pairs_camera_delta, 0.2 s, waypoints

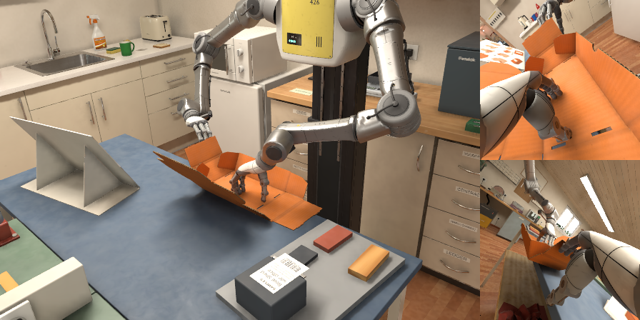R -127 -51 1637, 25 95 -19, 22 -25 -94, 96, tips 10 -5 134, 25 107 135, 7 109 135, -11 107 131. L 42 110 1411, 4 89 45, 80 24 -54, 75, tips 11 -5 134, 25 -95 135, 6 -97 135, -12 -98 131. Base. Camera 1592, -6 -89 -45

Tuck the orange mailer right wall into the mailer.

R: position x=+14 y=-16 z=-51 rotation rx=+11.1 ry=-7.6 rz=+1.6 grip=+7 thumb thumb_x=-1 thumb_y=-4 thumb_z=-1 index index_x=+0 index_y=+6 index_z=-1 middle middle_x=+0 middle_y=+6 middle_z=-1 ring ring_x=+0 ring_y=+6 ring_z=+0 | L: position x=+2 y=+9 z=+6 rotation rx=+0.6 ry=+0.4 rz=-0.2 grip=-14 thumb thumb_x=+2 thumb_y=-11 thumb_z=+0 index index_x=+0 index_y=+0 index_z=-1 middle middle_x=+1 middle_y=-2 middle_z=+2 ring ring_x=+0 ring_y=-1 ring_z=+0 | base forward=+0 left=+0 turn_left=+0.0
